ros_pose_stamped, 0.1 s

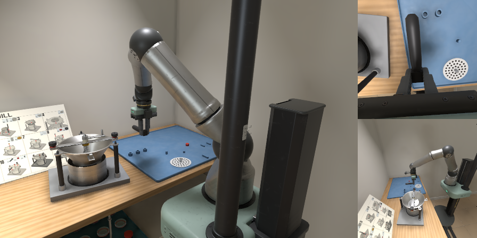R 548 -20 177, 1 0 -100, -3 -100 0, 21. Base. Camera -352 550 567, 72 -63 -29, -65 -76 2
pose: {position: {x: 0.5478, y: -0.0204, z: 0.1769}, orientation: {x: -1.000, y: 0.015, z: -0.003, w: 0.000}}
gripper: {position: 0.0210}
base: {forward: 0.0000, left: 0.0000, turn_left: 0.000}

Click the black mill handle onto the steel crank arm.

pose: {position: {x: 0.5437, y: -0.0060, z: 0.2219}, orientation: {x: -0.998, y: -0.064, z: -0.003, w: 0.001}}
gripper: {position: 0.0001}
base: {forward: 0.0000, left: 0.0001, turn_left: 0.000}
